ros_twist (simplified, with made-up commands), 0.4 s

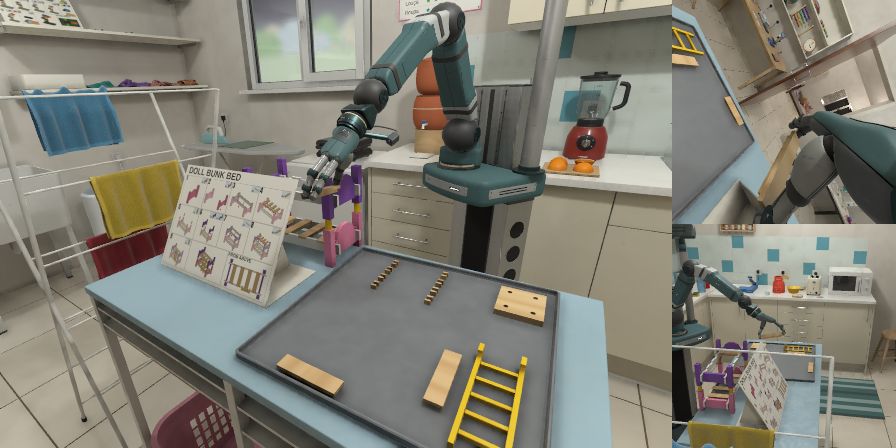R 630 273 257, 36 -13 -93, 67 72 16, 96, tips 10 -16 118, 24 122 115, 4 114 121. Base. Camera 850 930 462, -32 -87 -37, -93 36 -4

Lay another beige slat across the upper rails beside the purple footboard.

twist: {linear: {x: 0.042, y: -0.218, z: 0.083}, angular: {x: -0.26, y: -0.25, z: -0.06}}
gripper: {position: 0.096}
thumb: {thumb_x: 0.000, thumb_y: 0.000, thumb_z: 0.000}
index: {index_x: 0.000, index_y: 0.000, index_z: 0.000}
middle: {middle_x: 0.000, middle_y: 0.000, middle_z: 0.000}
cmd_vel: {linear: {x: 0.000, y: 0.000}, angular: {z: 0.000}}
